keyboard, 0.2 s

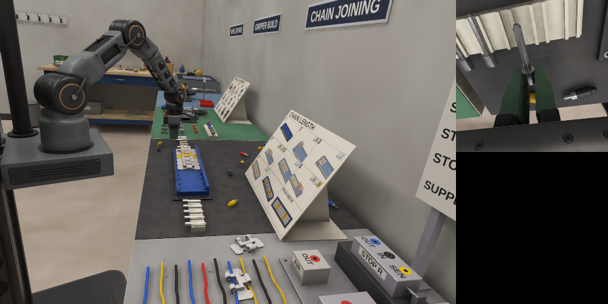R -221 401 1314, 0 100 0, 19 0 -98, 10. Base. Camera 456, 3 33 94, 100 -8 0

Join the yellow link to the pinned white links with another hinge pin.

> a4 r7 s45 x10
